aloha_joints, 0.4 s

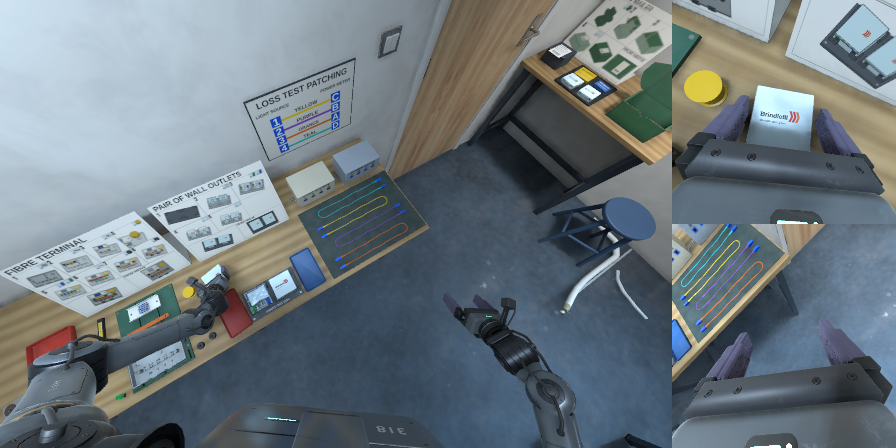R joints -48 24 24 119 -34 -23 -137, 291 -392 220, 63 12 -77, 3 -99 -14, 94. L joints 7 50 -77 69 27 -45 -70, 316 517 25, 47 52 -72, 74 -67 0, 94. Torso joints 687. Base. Camera 216 4 994, 36 3 -93, 8 -100 0
[0.114, 0.875, -1.340, 1.212, 0.465, -0.792, -1.224, 1.00, -0.842, 0.413, 0.411, 2.069, -0.597, -0.410, -2.390, 1.00, 0.687, 0.000, 0.000, 0.000]

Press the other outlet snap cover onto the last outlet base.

[0.115, 0.873, -1.339, 1.210, 0.464, -0.792, -1.224, 0.80, -0.842, 0.413, 0.411, 2.069, -0.597, -0.410, -2.390, 1.00, 0.687, 0.000, 0.000, 0.000]
